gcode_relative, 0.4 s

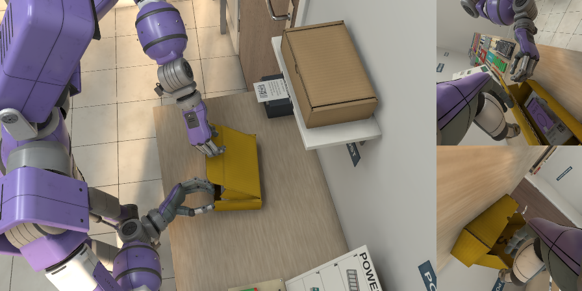R 363 -79 102, 98 -16 7, 17 98 -7, 29, tips 15 25 124, 21 69 125, 4 69 125, -13 70 122. L 400 50 183, 54 0 -84, 19 97 12, 31, tips 15 -24 125, 21 -70 125, 4 -70 125, -13 -70 122. Base. Camera 323 -522 1214, 7 47 -88, 98 -18 -2

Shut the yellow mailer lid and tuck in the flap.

T1 G91 G1 X-2.7 Y-40.2 Z6.7 A4.0 B14.9 C-3.0 S39.7
T1 M100 (thumb) 0.0 -1.6 0.0
T1 M100 (index) 0.0 2.1 0.0
T1 M100 (middle) 0.0 2.1 0.0
T1 M100 (ring) 0.0 1.6 0.0
T2 G91 G1 X-25.3 Y-3.9 Z-44.4 A0.0 B0.0 C0.0 S31.2
